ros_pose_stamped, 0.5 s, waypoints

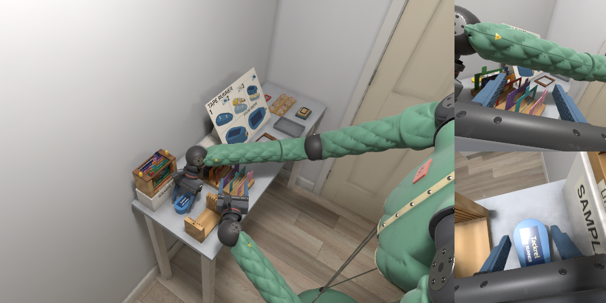R 824 50 41, 4 52 -85, 100 -9 0, 68. L 644 -50 172, 41 -91 0, -91 -41 0, 80. Camera 373 588 1048, 30 -63 -71, -88 -48 4
right_pose: {position: {x: 0.8240, y: 0.0495, z: 0.0407}, orientation: {x: -0.711, y: -0.648, z: -0.199, w: 0.185}}
right_gripper: {position: 0.0685}
left_pose: {position: {x: 0.6438, y: -0.0497, z: 0.1725}, orientation: {x: 0.594, y: -0.383, z: 0.595, w: 0.383}}
left_gripper: {position: 0.0800}

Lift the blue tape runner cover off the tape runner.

right_pose: {position: {x: 0.8245, y: 0.0490, z: 0.0282}, orientation: {x: -0.712, y: -0.648, z: -0.200, w: 0.184}}
right_gripper: {position: 0.0285}
left_pose: {position: {x: 0.6440, y: -0.0493, z: 0.1731}, orientation: {x: 0.594, y: -0.383, z: 0.595, w: 0.383}}
